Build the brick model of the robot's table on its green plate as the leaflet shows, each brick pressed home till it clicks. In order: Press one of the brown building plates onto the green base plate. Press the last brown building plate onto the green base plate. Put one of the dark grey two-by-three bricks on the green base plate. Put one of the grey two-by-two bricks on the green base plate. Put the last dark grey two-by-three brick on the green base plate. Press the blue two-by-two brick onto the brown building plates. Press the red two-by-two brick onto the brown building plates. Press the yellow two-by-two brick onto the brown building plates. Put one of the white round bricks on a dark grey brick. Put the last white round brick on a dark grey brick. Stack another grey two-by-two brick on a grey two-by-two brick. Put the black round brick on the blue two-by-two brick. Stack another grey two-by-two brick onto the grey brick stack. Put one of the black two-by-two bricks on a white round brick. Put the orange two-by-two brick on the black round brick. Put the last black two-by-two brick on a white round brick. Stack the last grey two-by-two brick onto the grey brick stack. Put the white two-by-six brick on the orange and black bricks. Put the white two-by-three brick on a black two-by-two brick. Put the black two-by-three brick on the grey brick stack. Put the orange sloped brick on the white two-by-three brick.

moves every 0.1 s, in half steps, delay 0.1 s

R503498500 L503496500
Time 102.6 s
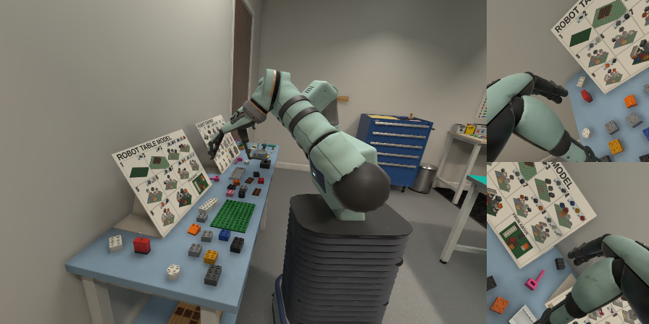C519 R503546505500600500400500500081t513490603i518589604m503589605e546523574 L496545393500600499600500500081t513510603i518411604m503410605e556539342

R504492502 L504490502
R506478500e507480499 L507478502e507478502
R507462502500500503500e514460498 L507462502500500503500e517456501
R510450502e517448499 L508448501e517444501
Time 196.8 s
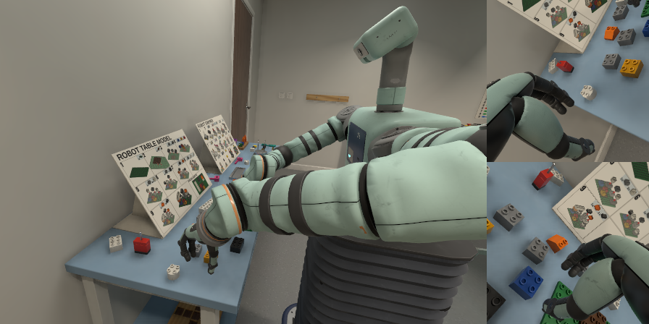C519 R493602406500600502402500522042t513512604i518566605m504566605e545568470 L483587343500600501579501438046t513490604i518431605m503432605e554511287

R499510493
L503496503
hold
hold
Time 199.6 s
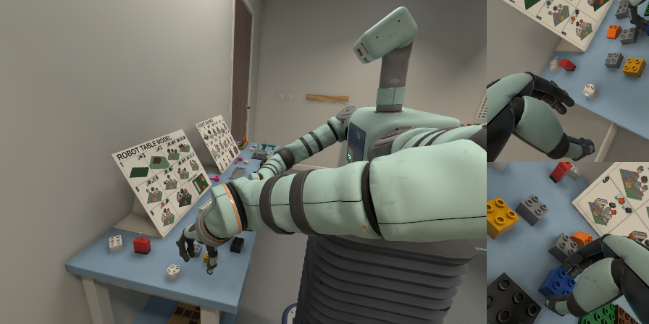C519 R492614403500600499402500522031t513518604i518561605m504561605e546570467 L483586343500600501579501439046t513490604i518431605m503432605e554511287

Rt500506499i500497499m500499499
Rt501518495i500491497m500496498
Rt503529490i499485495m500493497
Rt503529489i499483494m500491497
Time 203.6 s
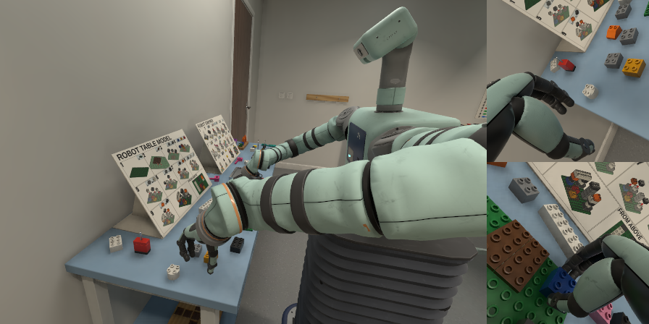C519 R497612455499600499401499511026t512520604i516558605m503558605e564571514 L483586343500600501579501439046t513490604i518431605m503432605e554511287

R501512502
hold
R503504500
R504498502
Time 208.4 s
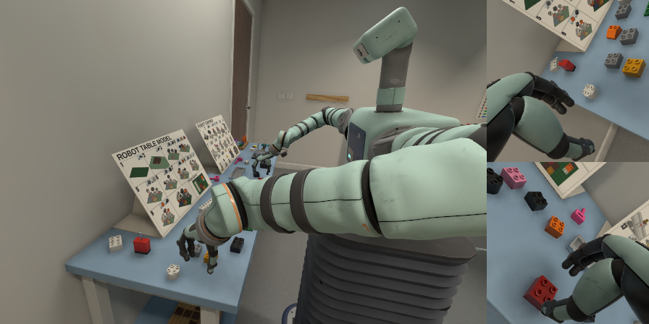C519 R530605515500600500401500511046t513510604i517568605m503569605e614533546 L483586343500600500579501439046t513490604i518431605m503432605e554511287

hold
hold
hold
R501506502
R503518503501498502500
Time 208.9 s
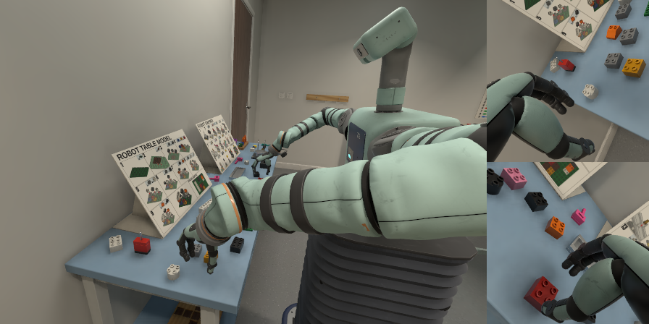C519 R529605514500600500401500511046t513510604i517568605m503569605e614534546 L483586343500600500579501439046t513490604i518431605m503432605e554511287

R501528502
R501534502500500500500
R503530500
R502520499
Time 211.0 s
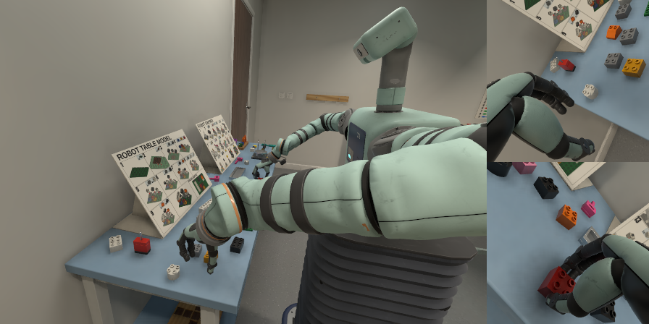C519 R529614515500600500401500510026t513520604i518558605m503558605e613541545 L483586343500600500579501439046t513490604i518431605m503432605e554511287

hold
Rt503529489m501490496
R503494500
R502482499
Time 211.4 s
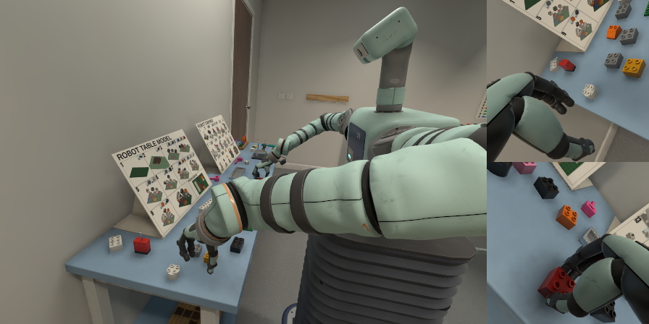C519 R529614515500600500401500510026t513519604i517557605m503558605e613541545 L483586343500600500579501439046t513490604i518431605m503432605e554511287

R499468496
R494454484
R489448468
R478458443e462512498
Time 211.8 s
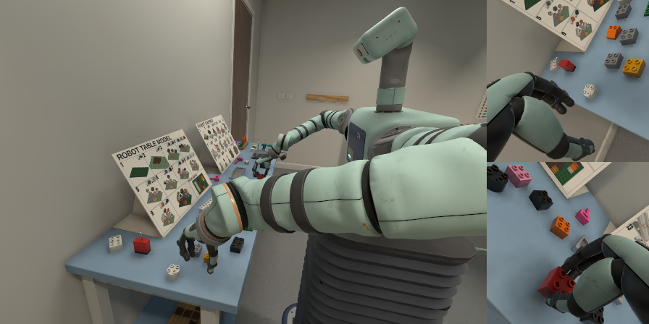C519 R528607512500600500401500510026t513520604i517558605m504558605e613538545 L483586343500600500579501439046t513490604i518431605m503432605e554511287

R468470422500502500500
R463482413
R464494410
R464496410
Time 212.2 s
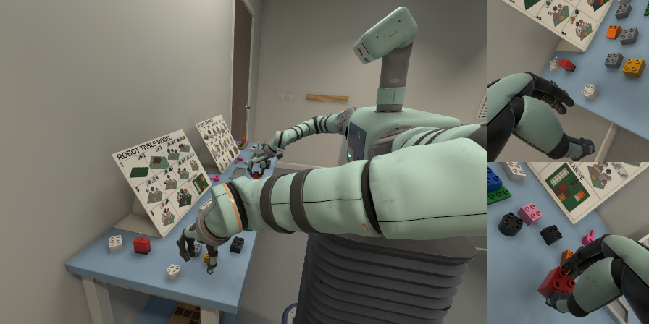C519 R521601495500600500401500511026t513520604i517558605m504558605e601546543 L483586343500600500579500439046t513490604i518431605m503432605e554511287

R464496410
R464498410498502501500
R464498410
R464496410
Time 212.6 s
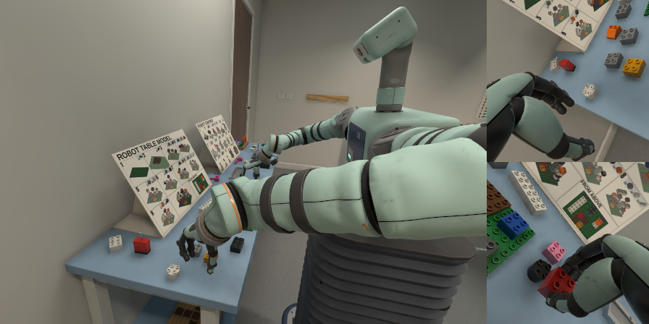C519 R512602475500600500401500512026t513520604i517558605m504558605e583559534 L483586343500600500579500439046t513490604i518431605m503432605e554511287

R464496410
R465498409
R466498413
R470500424500502500500e445510434
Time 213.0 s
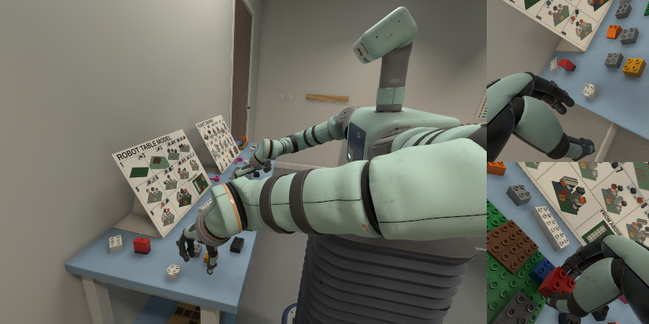C519 R503602455500600500401500512026t513520604i517558605m504558605e566566519 L483586343500600500579500439046t513490604i518431605m503432605e554511287

R477504438e458506444
R486512462e480508464
R496518485e497510484
R500512497e500506494
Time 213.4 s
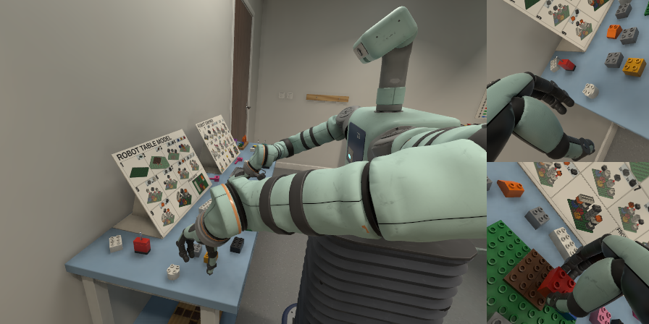C519 R498604443500600500401500513026t513520604i517558605m504558605e557568507 L483586343500600501579501439046t513490604i518431605m503432605e554511287

hold
hold
hold
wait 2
R504498505
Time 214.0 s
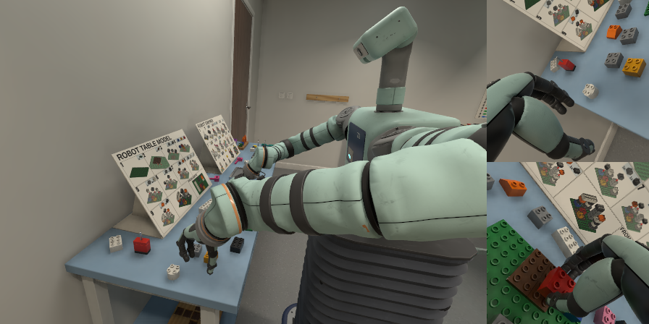C519 R498605443500600500401500513026t513520604i517558605m504558605e557569506 L483586343500600501579501439046t513490604i518431605m503432605e554511287

hold
hold
hold
R504506499500498503500
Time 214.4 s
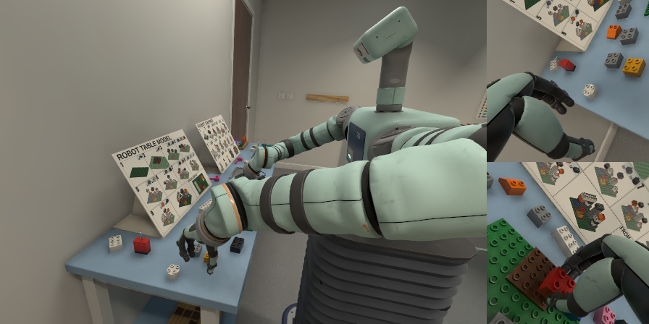C519 R498606444500600500401500513026t513520604i517558605m504558605e557569507 L483586343500600501579501439046t513490604i518431605m503432605e554511287

R506514498
R504514499
R503510500
R503506500
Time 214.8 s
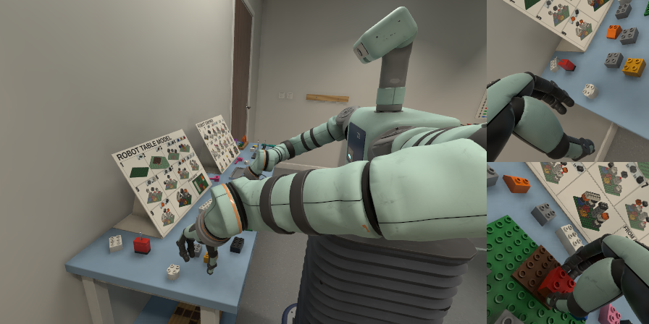C519 R499608443499600500401499512026t513520604i517558605m504558605e558571506 L483586343500600501579501439046t513490604i518431605m503432605e554511287

R504504499
R505502503
R504500507
R500500506
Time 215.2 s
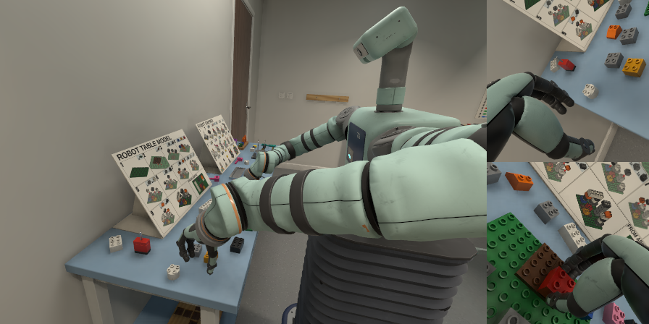C519 R499610443499600500401499512026t513520604i517558605m504558605e559571506 L483586343500600501579501439046t513490604i518431605m503432605e554511287

R497500503
R499500498
R500500497
R502504499
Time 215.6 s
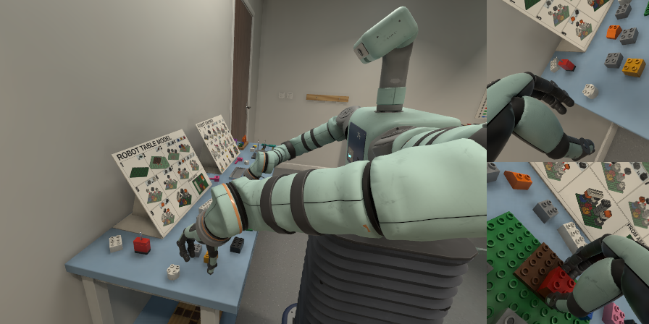C519 R499610443499600500401499512026t513519604i517557605m504558605e559571506 L483586343500600501579501439046t513490604i518431605m503432605e554511287

R504510502
R503514503
R501514502
hold
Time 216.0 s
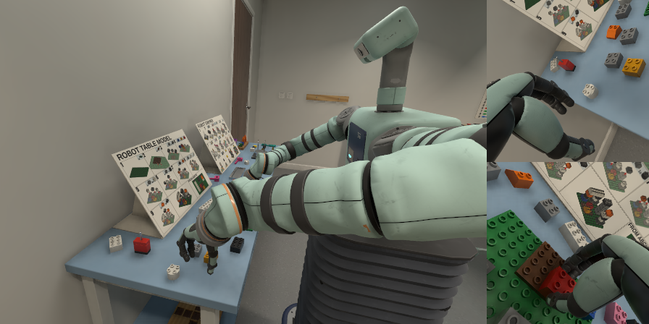C519 R499611443499600500401499512026t513519604i517557605m504558605e559572506 L483586343500600501579501439046t513490604i518431605m503432605e554511287

hold
R501504502
R503496500
hold
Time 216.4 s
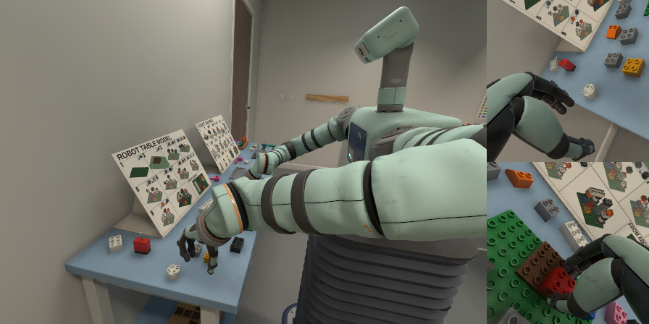C519 R499611443499600500401499512026t513519604i517557605m504558605e559572506 L483586343500600501579501439046t513490604i518431605m503432605e554511287

hold
hold
hold
Rt501522494i500486496m500492498 L502500506500504500500
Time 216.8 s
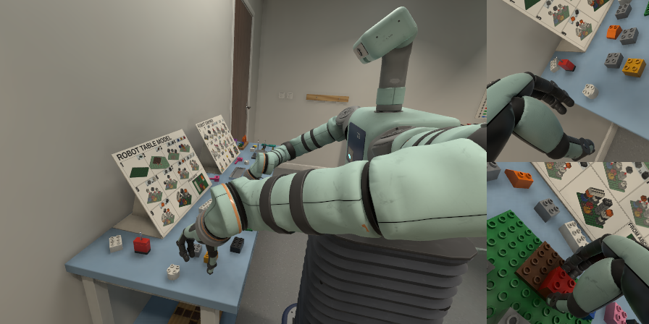C519 R499611443499600500401499512026t513519604i517557605m504558605e559572506 L483586343500600501579501439046t513490604i518431605m503432605e554511287

Rt500508498i500495499m500497499 L502502514500510500500
Rt500499500i500501500m500501500 L502504521500516500500
R501494502t500499500i500501500 L503508526500522500500
R501482502t500498500i500502500m500502500 L503510531500528500500
